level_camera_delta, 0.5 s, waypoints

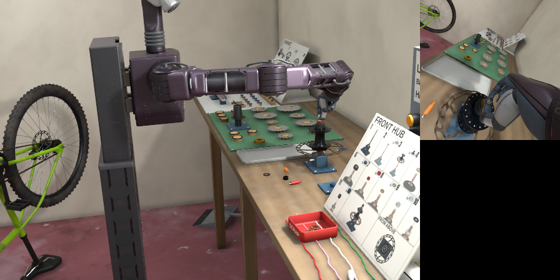R 335 503 1732, -17 98 1, 1 0 100, 6, tips 15 25 90, 15 50 92, 6 37 55, -8 35 48, -18 34 44. Base. Camera 673, -2 30 95, 100 6 0

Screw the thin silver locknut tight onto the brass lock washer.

R501503498499583500494t500503499i501495498m500500500r500500500l500500500 B500500500
